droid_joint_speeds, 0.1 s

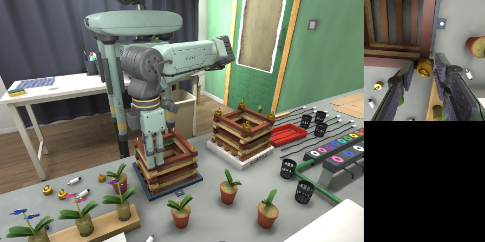R joints -35 115 82 102 63 91 -163, 668 -167 138, 0 0 -100, 100 8 0, 32. Torso joints 581. Base. Camera 1097 -298 471, -79 41 -46, 47 88 -1

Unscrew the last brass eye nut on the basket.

[0.05, -0.30, -0.22, -0.01, 0.24, 0.27, 2.03, 0.73, -0.001, 0.000, 0.000, 0.00]
